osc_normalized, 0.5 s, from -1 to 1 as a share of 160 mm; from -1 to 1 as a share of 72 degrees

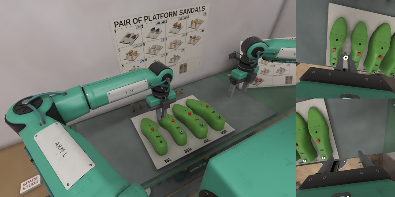R 434 -330 169, 0 0 -100, 0 -100 0, 80. L 488 48 148, 1 0 -100, 0 -100 0, 14. Base. Camera 84 257 614, 73 -28 -62, -42 -90 -8

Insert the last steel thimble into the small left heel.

[0.000, 0.000, 0.000, 0.000, 0.000, 0.000, -0.46, -0.418, 0.255, -0.008, 0.000, 0.000, 0.000, 1.00, 0.000, 0.000, 0.000]
